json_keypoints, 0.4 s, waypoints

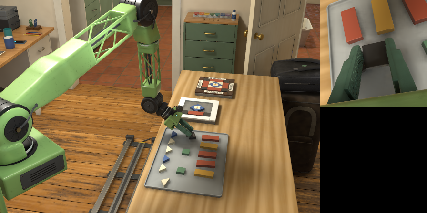R 884 -71 876, 38 -71 -60, -88 -48 0, 33. Base. Camera -309 -1047 1886, 62 61 -49, 70 -71 -1
{"arm": {"points": [838.5, 14.0, 947.7, 907.6, -58.0, 875.9, 860.9, -83.4, 876.2]}, "base": [0.0, 0.0, 0.000]}

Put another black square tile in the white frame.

{"arm": {"points": [986.2, 76.0, 974.5, 1055.2, 4.8, 902.6, 1012.4, -19.6, 902.5]}, "base": [0.2, 0.0, 0.000]}
